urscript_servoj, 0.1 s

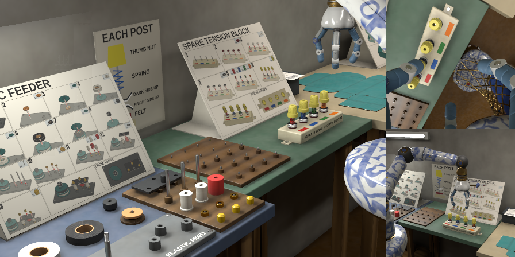R joints 2 49 -79 94 49 79 111, 359 -367 206, 0 -1 -100, -95 32 -1, 81, tips 0 -49 147, 42 24 147, -42 24 147. Torso joints 521. Base. Camera -34 1266 582, 44 -84 -32, -89 -45 -4
servoj([0.0358, 0.8607, -1.3802, 1.6394, 0.8637, 1.3755, 1.9360])
rq_move(110)
set_thumb([0.000, -0.049, 0.147])
set_index([0.042, 0.024, 0.147])
set_middle([-0.042, 0.024, 0.147])
set_torso([0.521])
set_base([0.000, 0.000, 0.0000])

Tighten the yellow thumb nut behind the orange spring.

servoj([0.0091, 0.8432, -1.3999, 1.6669, 0.8425, 1.3793, 1.9331])
rq_move(109)
set_base([0.000, 0.000, -0.0002])
